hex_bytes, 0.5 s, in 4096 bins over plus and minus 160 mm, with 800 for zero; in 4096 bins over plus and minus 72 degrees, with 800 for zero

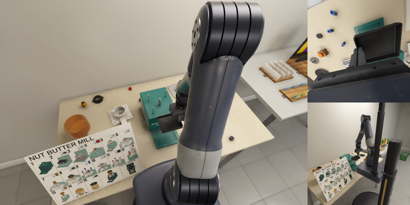R 133 663 402, 1 100 0, -96 1 -28, 2. Base. Head -17 53. Camera 850, 0 79 61, 100 0 0

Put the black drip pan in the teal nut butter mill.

7B087CCA58008007D2FFF800800800800800
